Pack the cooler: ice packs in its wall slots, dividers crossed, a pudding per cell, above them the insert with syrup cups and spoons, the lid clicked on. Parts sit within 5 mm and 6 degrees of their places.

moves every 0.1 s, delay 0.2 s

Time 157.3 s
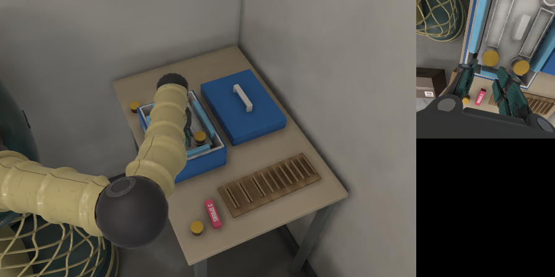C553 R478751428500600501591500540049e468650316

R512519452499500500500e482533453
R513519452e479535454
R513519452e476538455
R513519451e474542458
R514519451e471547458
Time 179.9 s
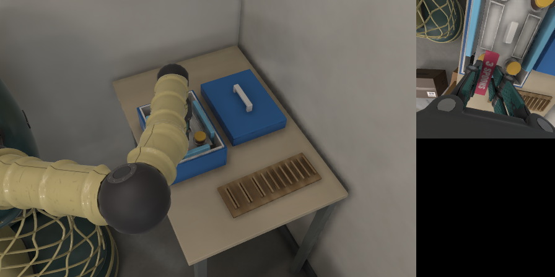C553 R474745442500600499593500538024e472641334

R483511531e508495538
R490516519e508503525
R496517508e507507512
R499511501
hold
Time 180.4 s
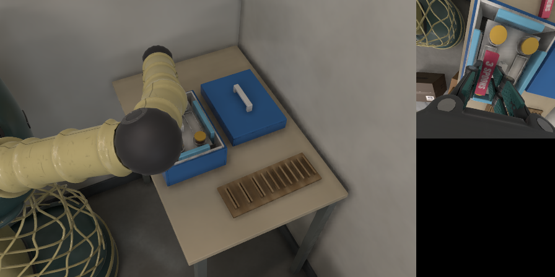C553 R465749458500600499592500540024e476639351

hold
hold
R501507499499499500500
R501515498
R500515499
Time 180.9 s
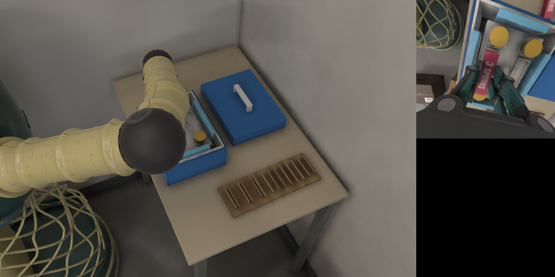C553 R465751458500600500591500540024e476640351

R500511500
R500511500
R500513500e505509502
R500511500e504508501
R500507500
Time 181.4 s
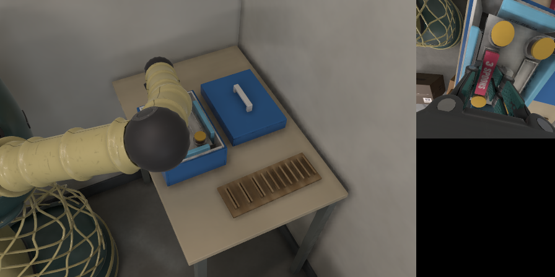C553 R465759457500600499591501541024e479643354

R499503500
hold
hold
R500501500
R500501500500500500510
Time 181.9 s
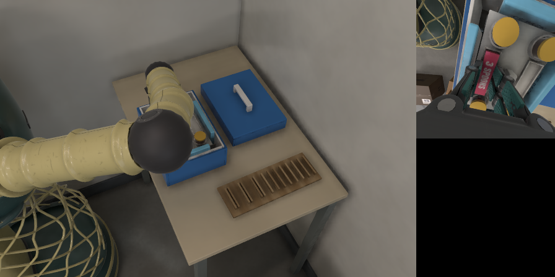C553 R465761457500600499591501541024e479644354

R500501500500500500506
hold
hold
R499498501
R499489501
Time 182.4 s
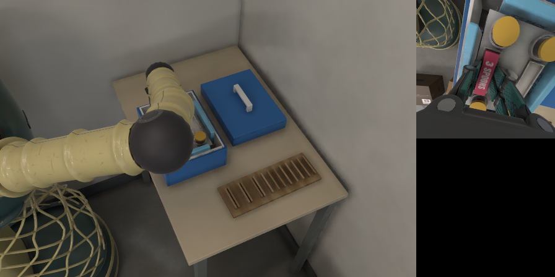C553 R465762457500600499591501541030e479644354

R500479501
R500469503e493489491
R500464508500499500500e493488495
R502474521500497500500e497490512
R503488535499495500518
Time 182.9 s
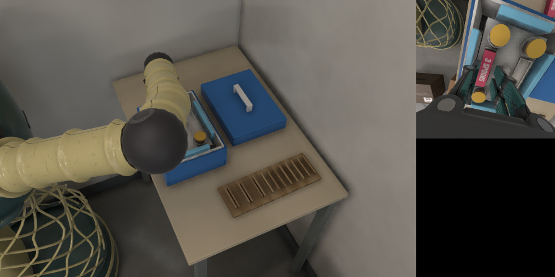C553 R466747460500600500591500542030e476639351

R504501545499494501500
R505508550500494500500e508506550
R505510551501493500500e507510552
R506511551501493500500e505511550
R505511553501493499500e504513549
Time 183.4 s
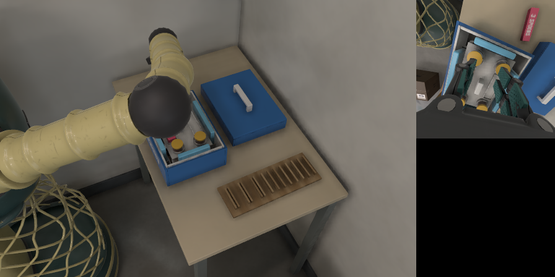C553 R468749483499600499586501552048e479639375

R505511553501493499500e502514549
R505511552501493500500e501517548
R505513550501493500500e499518546
R505520547501494499500e499521545
R504529541501495499500e499525541
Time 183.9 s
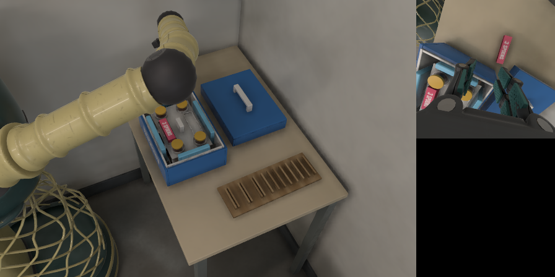C553 R472755511499600499578502563048e480648403

R503539526501496499500e501526530
R502544512e503525519
R501536503e503519511
R500524500e503513505
R500512499e502506501
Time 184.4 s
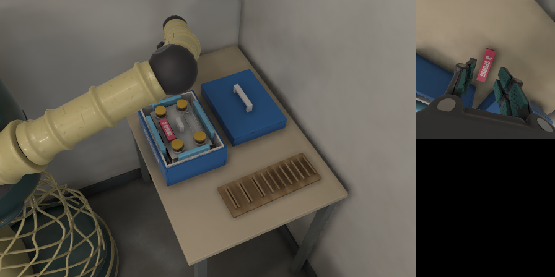C553 R473775524500600499574501567048e480661418

hold
hold
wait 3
R500500499
hold
hold
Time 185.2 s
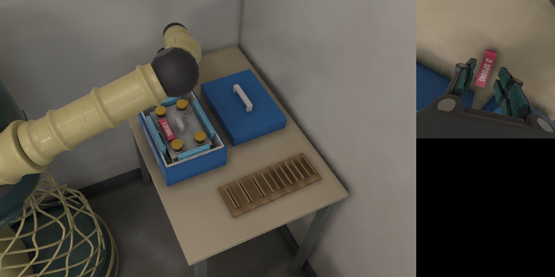C553 R473777524500600500574500567048e481663418

hold
R500509500500502500500
R500517500500503500500
R500519500500502500500
R500515501
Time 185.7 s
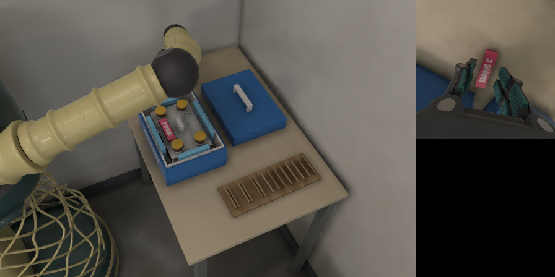C553 R473781524500600499576501565048e481664419

R500508500
hold
R500500500
R499500500500500500460
R499500500500500500460
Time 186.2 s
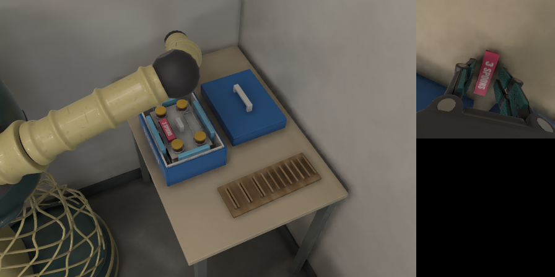C553 R473785524500600500576500564048e481666421

R500500500500500500460
R500500500500500500475
hold
hold
hold
hold
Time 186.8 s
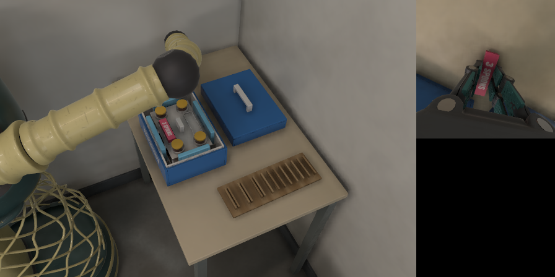C553 R473785524500600500577500564024e481666421

R500491500e501498495
R500480500e500491492
R500467500e498483491
R499457500e497478489
R500452499e496476487
R501452496e495475485
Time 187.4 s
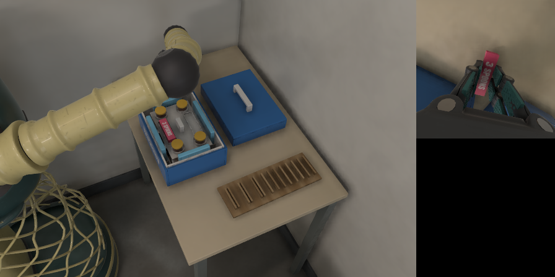C553 R473774524500600500576500564023e481659417

R503456486500502501500e497476477
R506462474500504501500e500477468
R510474463500506500500e503482461
R512485456499506500500e504487457
R512492452499506501500e503491454
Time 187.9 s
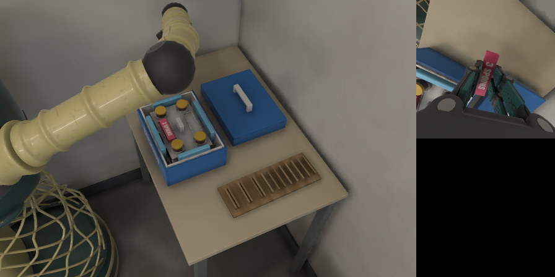C553 R476750513500600501580499560023e480646401

R512492452499507501500e502492453
R512492452499507500500e501493453
R512492452499507500500e499494453
R511493453499507500500e498496453
R511495455499507501500
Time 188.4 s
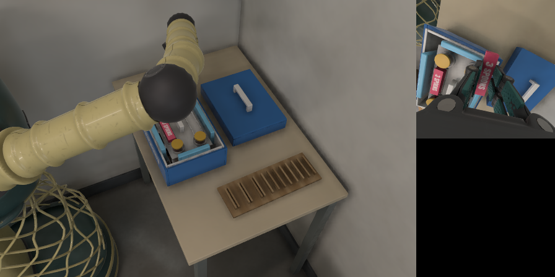C553 R482746489500600500586500551023e480642375

R510503461499506501500
R508513469499504500500
R505517483e502508486
R501516493
R500510499500501500500
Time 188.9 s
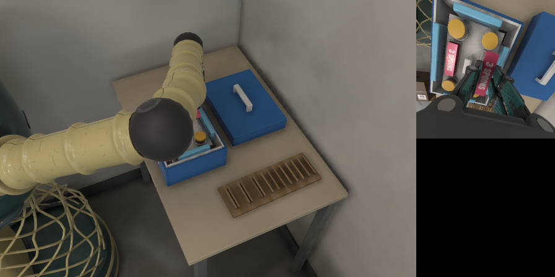C553 R487747468499600500591501542023e479644357

hold
hold
hold
hold
hold
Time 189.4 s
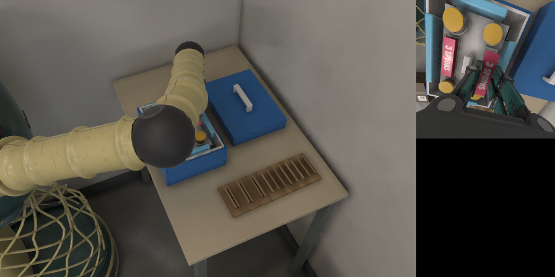C553 R487751467499600500591501541023e480645357

hold
R499500501
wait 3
R500507499
R500514499
R500514499
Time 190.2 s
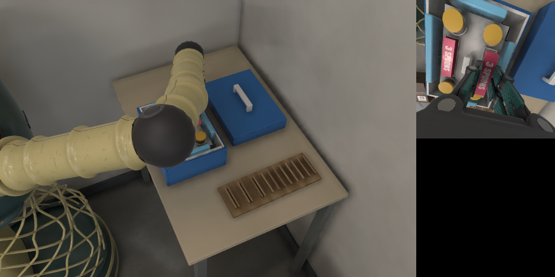C553 R487752467499600500591501541023e480645358

R500512499
R499512500500499499500e503505503
R500512500e504508504
R500510500
R500508500
